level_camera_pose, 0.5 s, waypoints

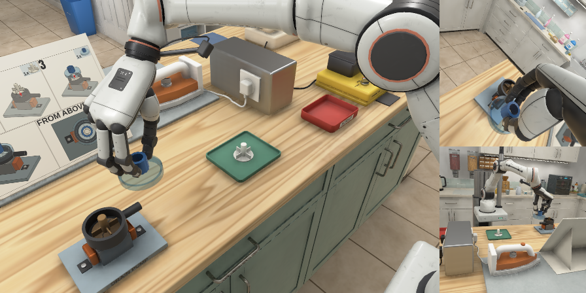R -169 449 509, 0 100 -1, -52 -1 -85, 28, tips 19 41 176, 34 90 178, 9 92 178, -14 61 79, -31 59 72. Base. Camera 617, -1 64 77, 100 2 0
R458612377500600499448499415028t500500500i500500500m500500500r500500500l500500500 B500500500

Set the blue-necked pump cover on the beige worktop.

R466632389500600500422500438014t504526492i498488496m499485494l501500500
